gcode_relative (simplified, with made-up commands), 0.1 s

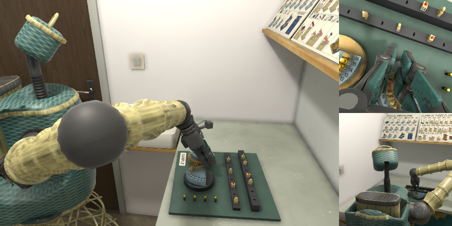R 681 -87 92, 48 -1 -88, -7 -100 -2, 12. Base. Camera 555 -885 646, -2 91 -40, 100 0 -4

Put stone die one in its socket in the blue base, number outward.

G91 G1 X0.0 Y0.0 Z-6.0 A0.0 B0.0 C0.0 S0.0
